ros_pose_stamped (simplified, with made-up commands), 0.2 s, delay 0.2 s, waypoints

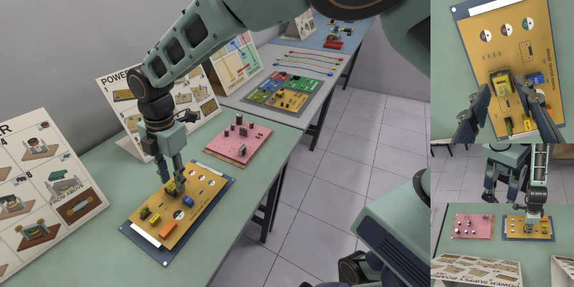R 420 429 74, 0 1 -100, -87 -50 0, 43. Base. Camera -6 490 528, 71 -32 -63, -43 -90 -3
pose: {position: {x: 0.4198, y: 0.4289, z: 0.0737}, orientation: {x: -0.866, y: 0.500, z: 0.002, w: 0.003}}
gripper: {position: 0.0429}
base: {forward: 0.0000, left: 0.0000, turn_left: 0.000}

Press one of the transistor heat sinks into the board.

pose: {position: {x: 0.4429, y: 0.3845, z: 0.1037}, orientation: {x: -0.913, y: 0.408, z: 0.002, w: 0.003}}
gripper: {position: 0.0279}
base: {forward: 0.0001, left: -0.0002, turn_left: 0.000}
